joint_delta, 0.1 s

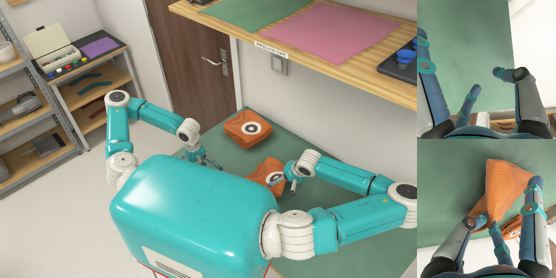R joints 64 63 -70 127 64 -55 28, 418 -139 883, 30 43 -85, 50 69 53, 0, tips 0 -4 125, 81 0 120, 0 8 128, -82 0 119. L joints 84 63 -84 136 -98 77 -82, 331 199 897, 7 1 -100, -99 -12 -7, 30, tips 0 22 123, 96 0 109, 0 -22 124, -96 0 108. Torso joints 412. Base. Camera -388 -381 1895, 60 42 -68, 46 -88 -14

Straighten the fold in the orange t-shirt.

R508502500504502499508500t500524483i504500497m500461471r497500498 L500500500500500500500499t500500500i500500500m500499499r501500500 B500500500
